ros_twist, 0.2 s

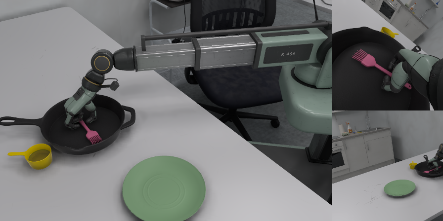R 825 294 0, 0 0 -100, 71 71 0, 12, tips 17 28 106, 17 66 107, 6 43 74, -10 40 66. Camera 427 1010 695, 12 -76 -63, -99 -16 0

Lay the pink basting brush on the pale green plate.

twist: {linear: {x: 0.000, y: 0.000, z: 0.000}, angular: {x: 0.00, y: 0.00, z: 0.00}}
gripper: {position: 0.006}
thumb: {thumb_x: 0.000, thumb_y: 0.027, thumb_z: -0.003}
index: {index_x: 0.002, index_y: -0.022, index_z: 0.000}
middle: {middle_x: 0.000, middle_y: 0.000, middle_z: 0.000}
ring: {ring_x: 0.000, ring_y: 0.000, ring_z: 0.000}
